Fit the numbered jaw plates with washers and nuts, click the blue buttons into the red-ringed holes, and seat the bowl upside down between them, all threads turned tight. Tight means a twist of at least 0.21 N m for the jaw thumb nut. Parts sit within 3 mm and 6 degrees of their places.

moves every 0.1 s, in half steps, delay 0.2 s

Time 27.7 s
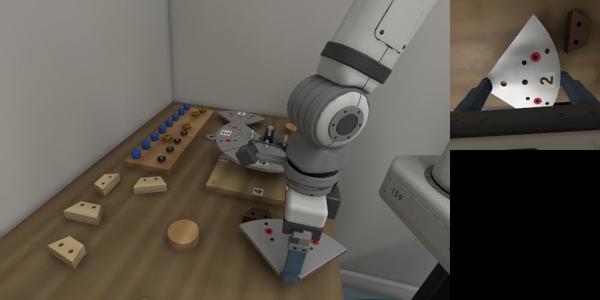C531 R529584319500600500524500597105e573445331

R504432585
R504454599
R506476607
R506490612
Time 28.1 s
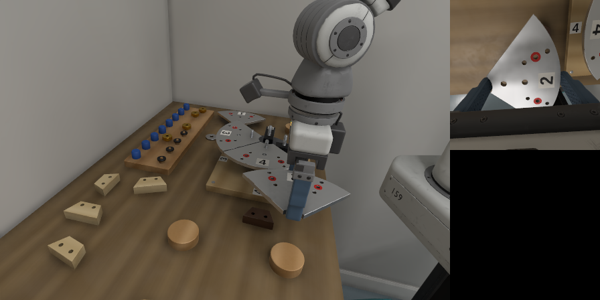C531 R530566333500600500524500597105e589437340

R505498614
R505500614
R505500614
R504500615
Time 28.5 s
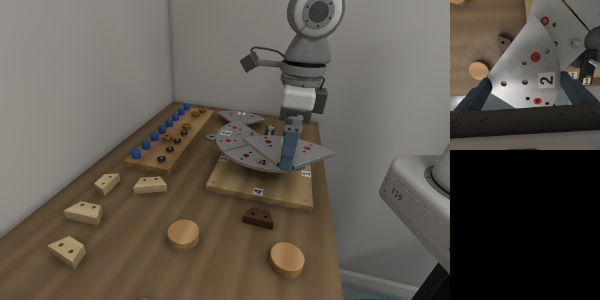C531 R531563360500600499524501597105e593436349

R506500616
R505502614
R506502607
R505502597
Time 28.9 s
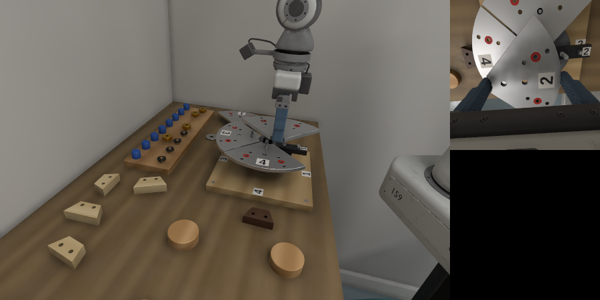C531 R532562381500600500524500597105e591437356

R503508575
R501518548
R500518523
R500514507
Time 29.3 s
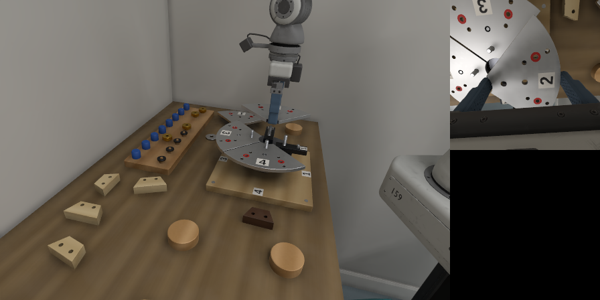C531 R533563402500600500524500597105e588440365

R500508500
hold
R500500500
hold
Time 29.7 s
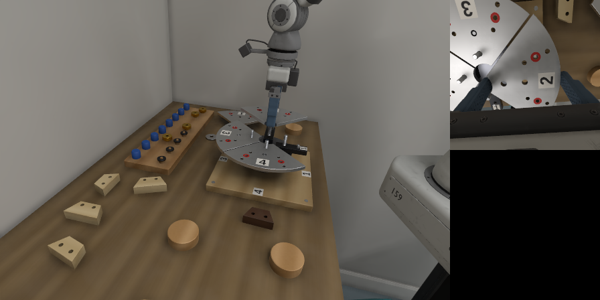C531 R533567405500600500524500597105e585441367

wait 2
R500500500
R500504500
R500506500
R500506500
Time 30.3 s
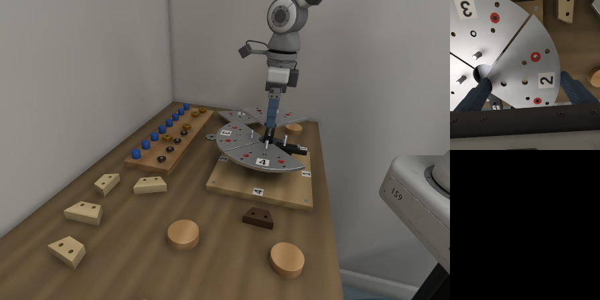C531 R533567405500600500524500597105e585441368

R501506498
R501508498
R500508500
R500510500499500502500
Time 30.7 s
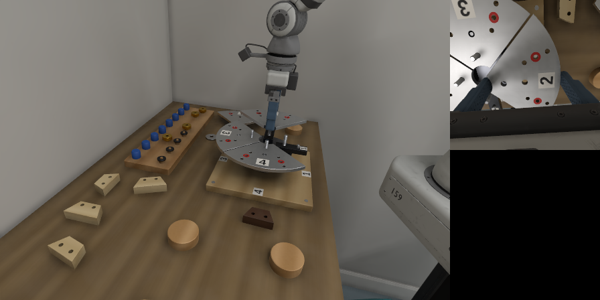C531 R533569405500600500524500597105e584442368

R500510500
R502510501
R500508500
R500508500
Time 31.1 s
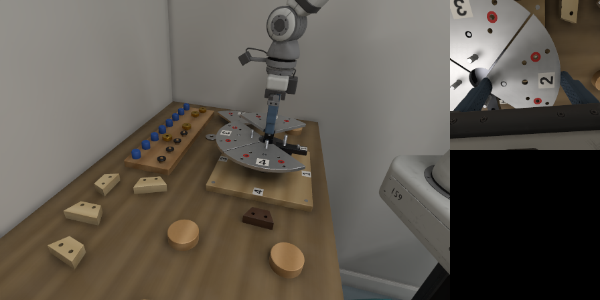C531 R533572405500600500524500597105e583443369

R500510500
R500510500
R500510500
R500508500
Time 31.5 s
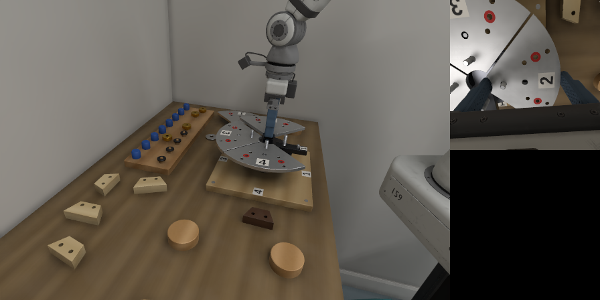C531 R533574405500600500524500597105e581444370

R502506501
hold
hold
hold
R500502500500500500510
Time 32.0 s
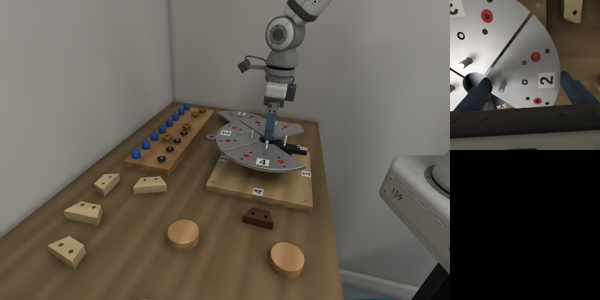C531 R533576405500600500524500597105e580444371

hold
hold
hold
R501490498
R501474498
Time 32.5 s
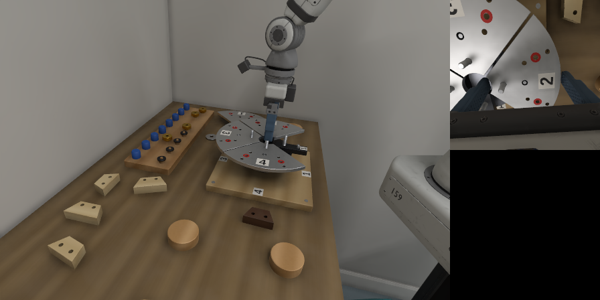C531 R533576405500600500524500597110e580445371

R499458502
R499450506
R494458522
R487476548
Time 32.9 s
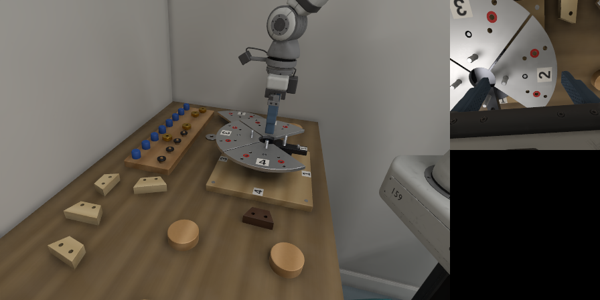C531 R533569405500600500524500597110e583443369

R478492573
R473502594
R470508601
R470514606
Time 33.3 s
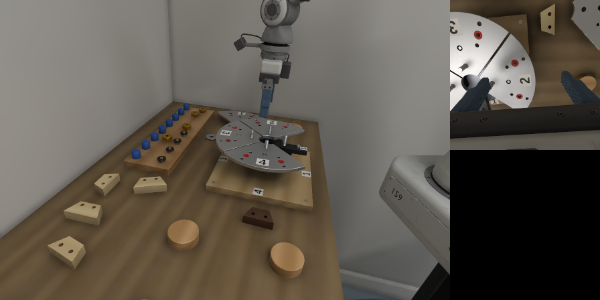C531 R529565417500600500524500597110e584443372

R471522604
R471534600
R473544594
R476552589502498501500
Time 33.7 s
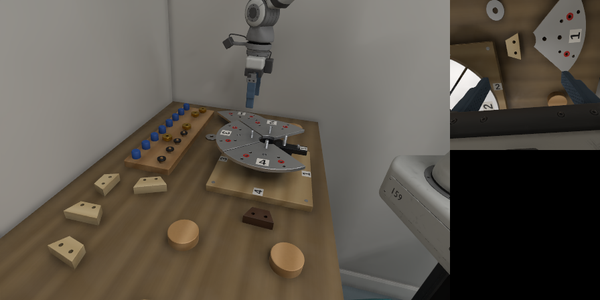C531 R523569440500600499524501597110e576453386

R480552570
R486548545
R492538521
R497524508
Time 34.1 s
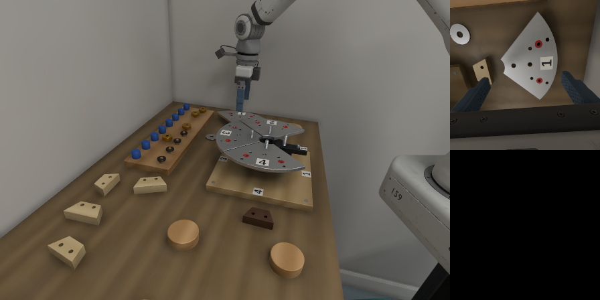C531 R518580457500600499523501597110e569466399

R502510501
R501504498
hold
hold
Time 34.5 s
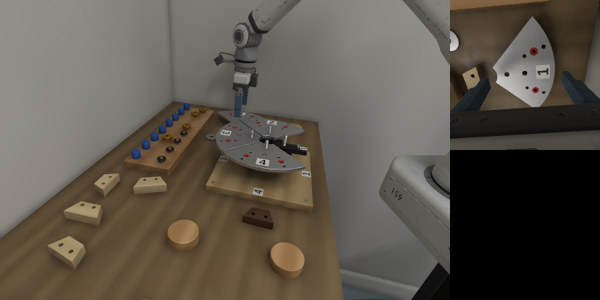C531 R517584459500600500523500597110e567471403

hold
R500512500
R499526502500502500500
R499532502
R502528501
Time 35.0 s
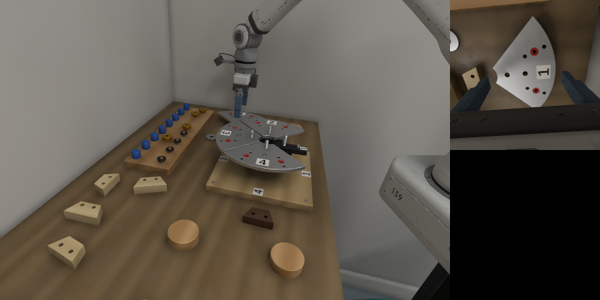C531 R517585459500600500523500597110e567471403

R503518499
R500510500
R500506500
hold
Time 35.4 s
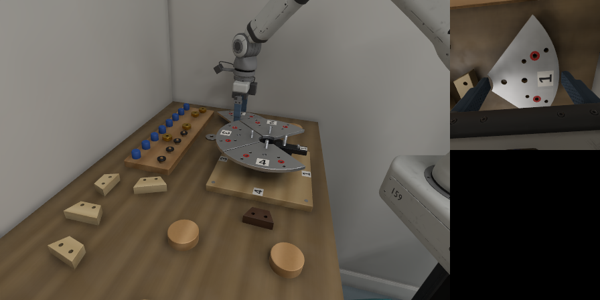C531 R517591459500600500524500597110e565474405

hold
R500500500500500500460
R500500500500500500460
R500500500500500500460
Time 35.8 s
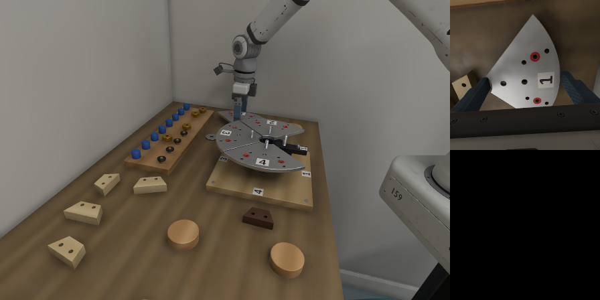C531 R517592459500600500524500597110e565475405

R500500500500500500490
R500500500500500500490
R500500500500500500490
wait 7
R500502500
hold
hold
R500484500
R501464498
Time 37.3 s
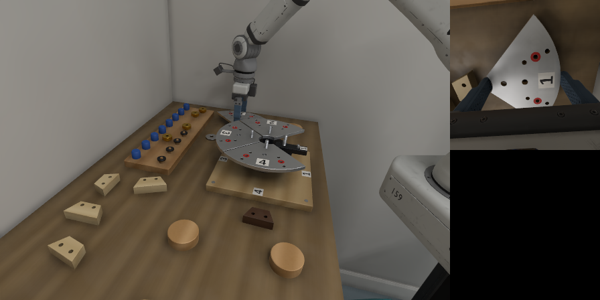C531 R517592459500600500524500597105e565475405

R503436492500506500500
R507416481500516500500
R514408462500528500500
R521412443500540500500
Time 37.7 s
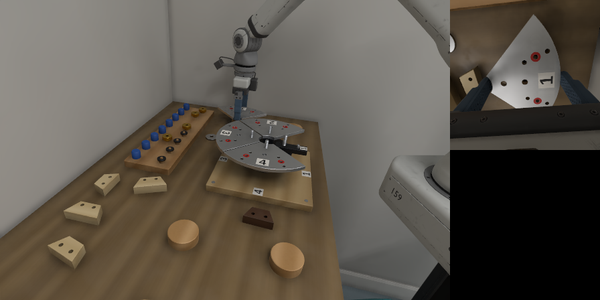C531 R517585458500600500526500597105e567471402

R527430425500550500500
R531450411498556499500
R536470404498558499500
R539486399498558499500
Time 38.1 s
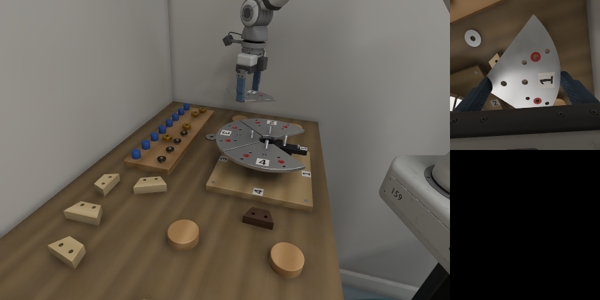C531 R522567446499600501553500585105e575456391

R540494398500556500500
R537498398500556500500
R537498398498558499500
R537498398498558499500
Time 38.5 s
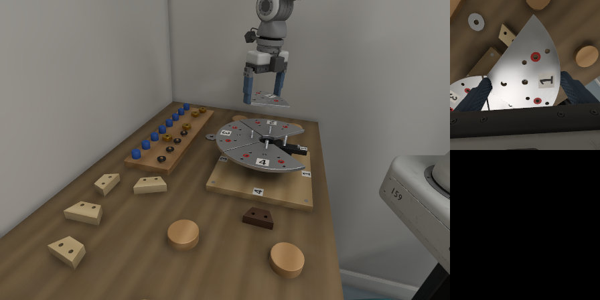C531 R530563425499600500584500555105e583445377

R540498398498556499500
R539498399500556500500
R535498406500552500500
R530500417498546499500
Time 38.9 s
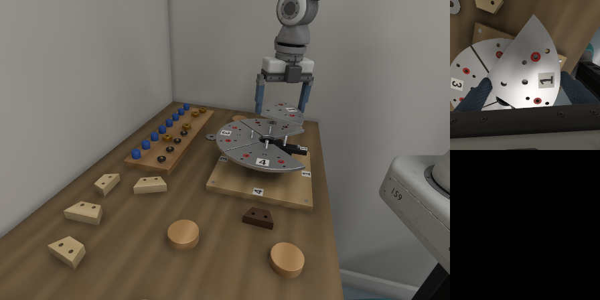C531 R538563403500600500599500514105e591438364

R522508441498534499500
R514516466498520499500
R505516484500510500500
R501512494
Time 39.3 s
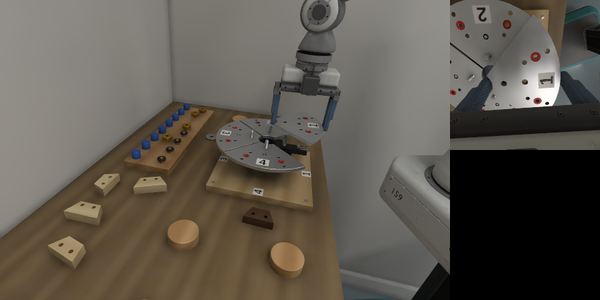C531 R545564385500600500598500480105e598435355

hold
R499502502
hold
hold
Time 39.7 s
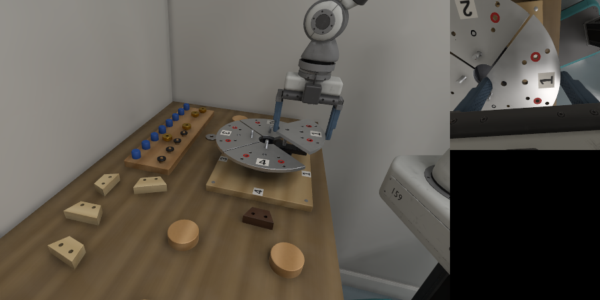C531 R546567383500600500597500476105e597435356

hold
hold
R501500498
R501504498
R503506499
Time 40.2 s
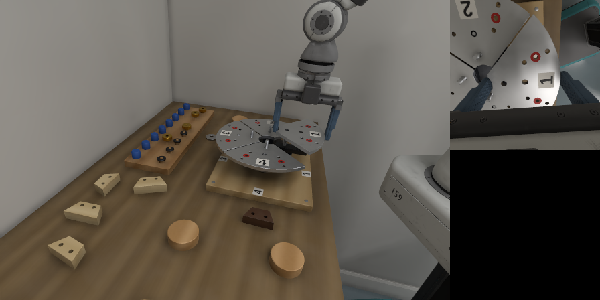C531 R546567383500600500597500476105e596436356

R502508501
R500508500
R500508500
R501508498
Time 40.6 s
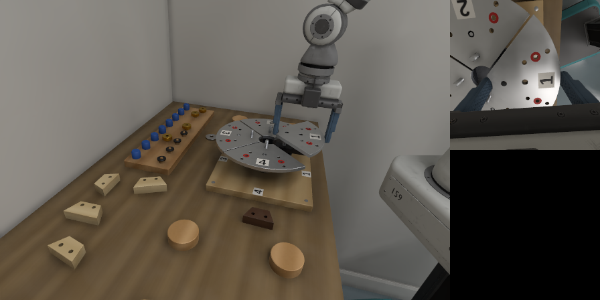C531 R546570383500600500597500476105e595436357

R501508498
R500508500
R500510500
R500510500
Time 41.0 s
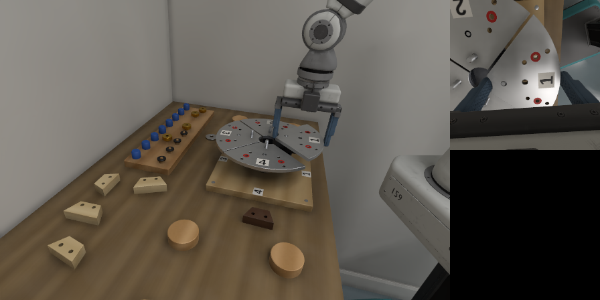C531 R546571383500600500597500476105e593437357

R500508500
R500508500
R500508500
R500508500
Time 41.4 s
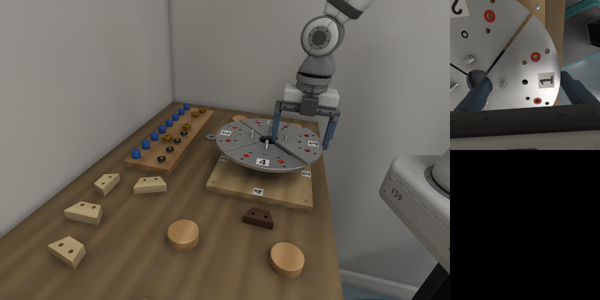C531 R546574383500600500597500476105e591437359

R500506500
R502504501
hold
hold
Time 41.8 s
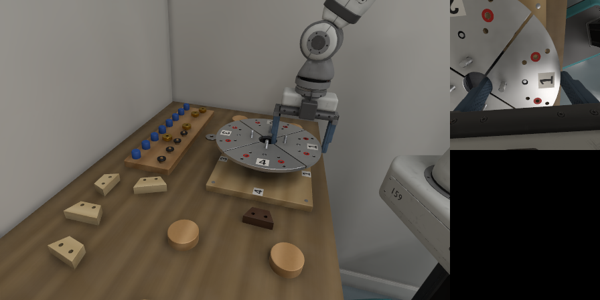C531 R546576383500600500597500476105e589438360

R500500500
R500498500500500500500
hold
hold
hold
R500500500500500500510
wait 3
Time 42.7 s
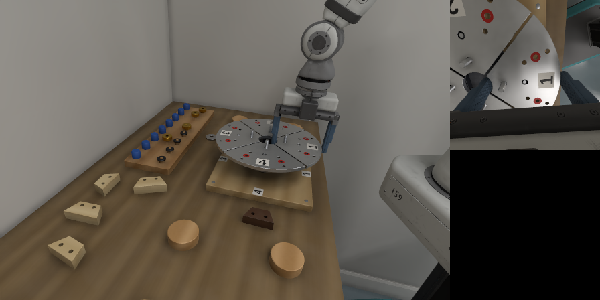C531 R546576383499600500597501476106e589438360

R500498500
R500486500
R500470500498500499500
R498456499498498499500
R491452499500494500460
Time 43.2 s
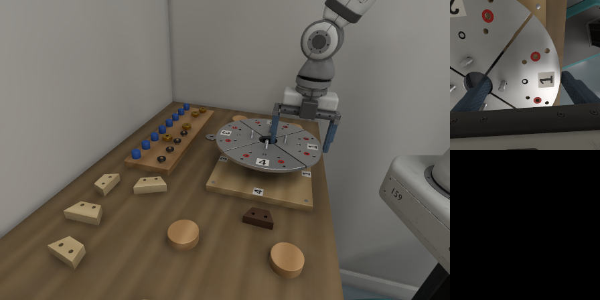C531 R546575383500600500597501476110e590438359

R468464502500482500460
R440482505500468500460
R414498506500454500460
R397502507500444500460
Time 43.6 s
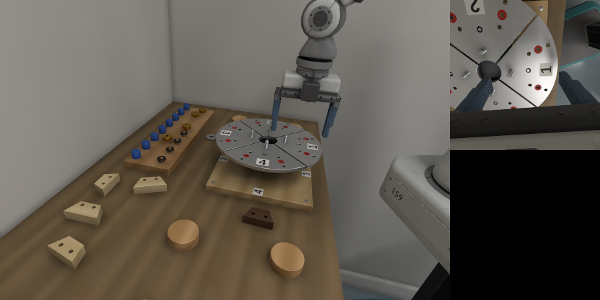C531 R543565383500600500598500483098e596436356

R391502505500440500460
R388502506500440500461
R390502507500440500500
R391504505499438502500
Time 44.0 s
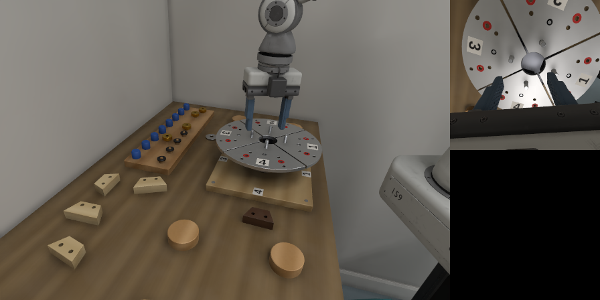C531 R522565384500600500598500522062e582441359

R391512505499438502500
R393520506499440502500
R395530506499442502500
R398538505501444503500
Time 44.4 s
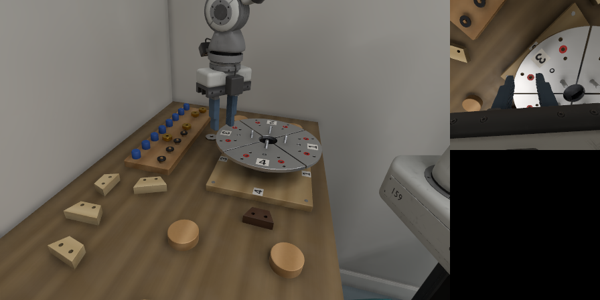C531 R498566385501600500577500564032e566450362

R403544505501446503500
R409548507500450500500
R431548505500462500500
R458546503501476503500
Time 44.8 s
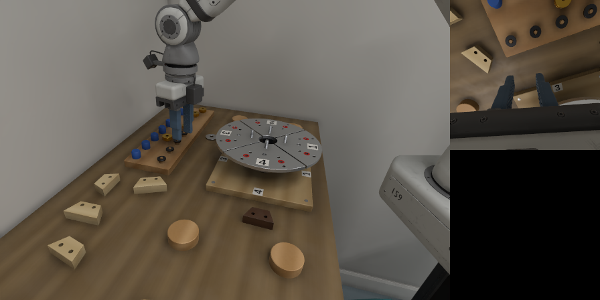C531 R475574386500600500543500590032e549464364

R483532501501490503500
R496518502
R500508500
hold
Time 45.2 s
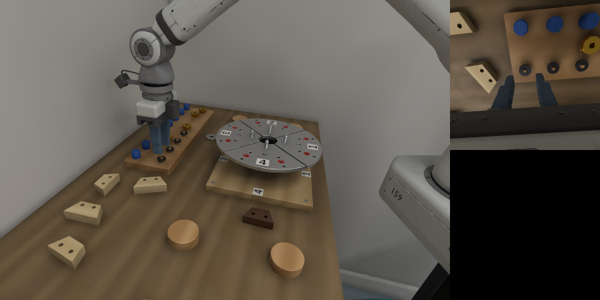C531 R465584386500600500524500597032e540475365

R500500500
hold
hold
hold
R500510500
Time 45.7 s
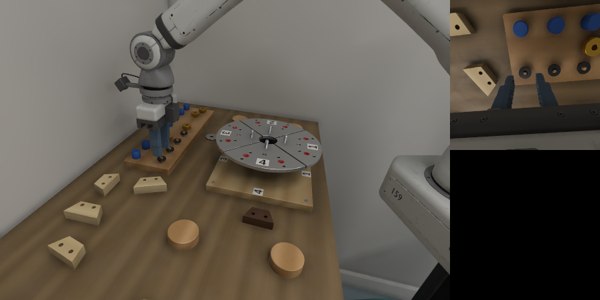C531 R464585386500600500524500597032e540476365

R499522502
R497526501
R500522500
R500514500
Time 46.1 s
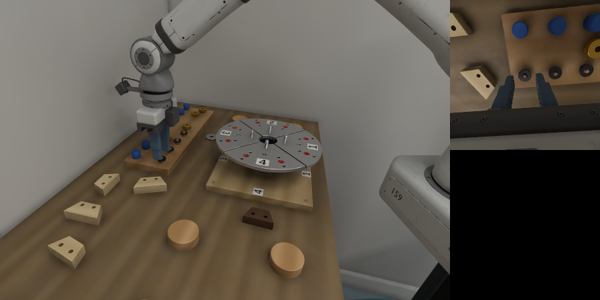C531 R464588387500600500524500597032e539477366

R500508500
hold
hold
R502500501500500500468
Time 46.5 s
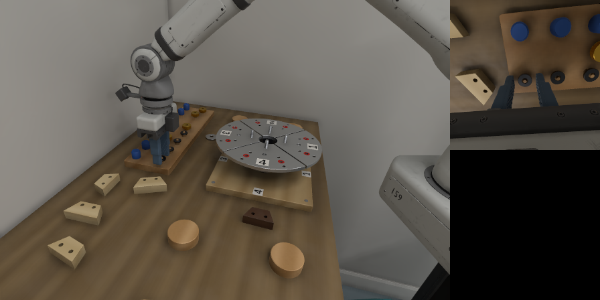C531 R464591387500600500524500597032e538479366

hold
R500500500
hold
hold
hold
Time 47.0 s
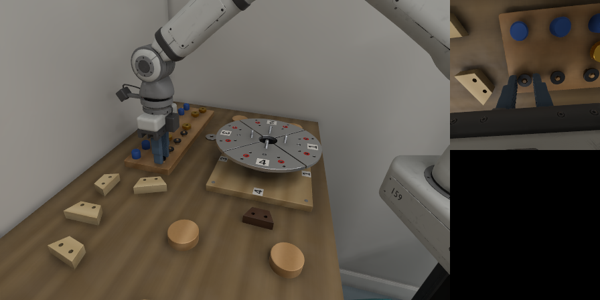C531 R464591387500600500524500597022e537480366

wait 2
R503482499
R507464500
R525444497
R547434492
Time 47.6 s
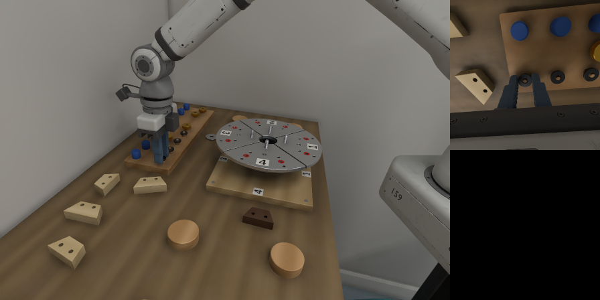C531 R464590387500600500524500597021e538479366

R568432488
R583436488
R590442488
R596448486
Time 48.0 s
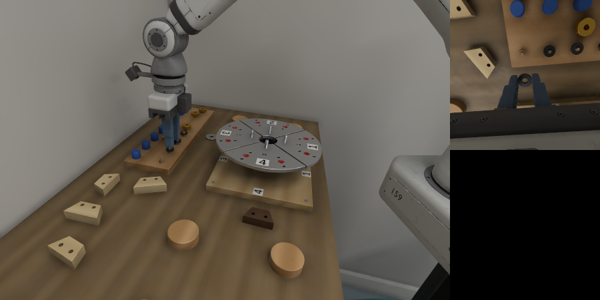C531 R474577385500600500524500597021e548466364

R599460484
R602474483
R605486483
R607492484
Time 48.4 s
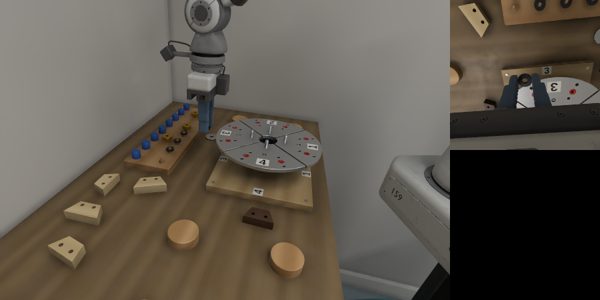C531 R494566382499600500524500597021e565450360

R598496486
R586500487
R560510490
R536518494
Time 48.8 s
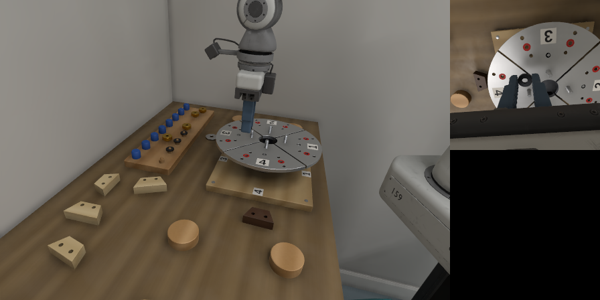C531 R517564379500600500524500597021e580441357

R515518498
R506512499
R500506500
R500504500
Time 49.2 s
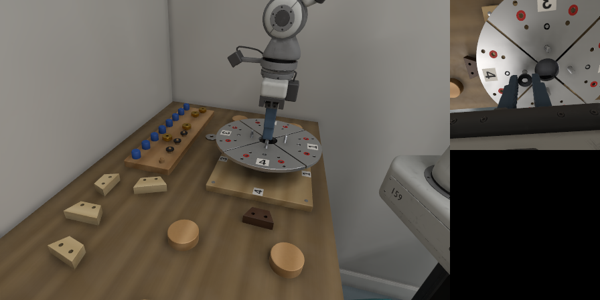C531 R526567378500600500524500597021e585439356

hold
hold
hold
R500500500
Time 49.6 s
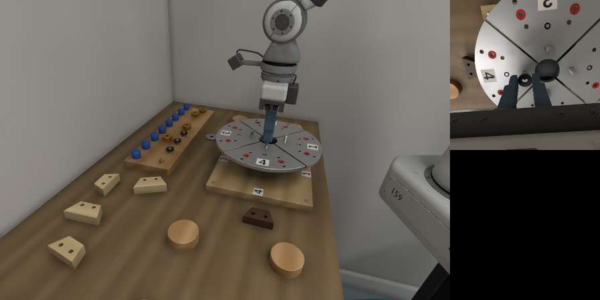C531 R526568378500600500524500597021e584440356

R500504500
R501506498
R501508498
R500510500
R500510500
